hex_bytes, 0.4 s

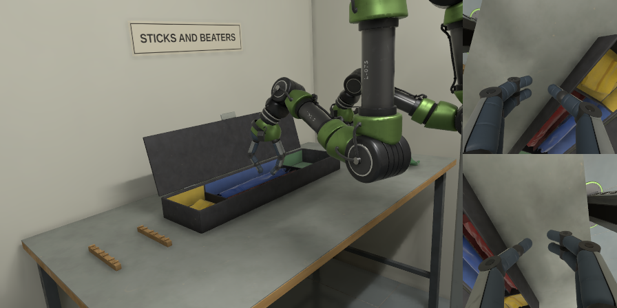R 366 310 1265, 0 100 0, 51 0 -86, 24, tips 0 -21 146, 12 20 146, -12 20 147. L 83 313 1072, -2 100 -1, -94 -2 35, 25, tips 0 22 146, 12 -20 147, -12 -20 147. Base. Camera 1295, -2 24 97, 100 8 0

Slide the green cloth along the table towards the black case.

7D17E67DB7ED8067F9D0080080080080080080080080080089163E7C98257EBA43CDD800800800800800800800800800800800800
